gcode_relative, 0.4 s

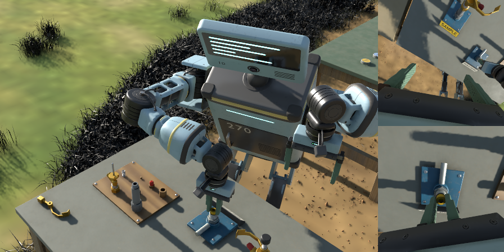R 456 -3 898, 1 0 -100, 0 -100 0, 20. L 461 258 1165, 0 0 -100, 0 -100 0, 110. Base. Camera 1371 334 1914, -74 -35 -58, -43 90 2

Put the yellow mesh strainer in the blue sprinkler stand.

T1 G91 G1 X0.3 Y0.0 Z-0.3 A0.0 B0.0 C0.0 S39.9
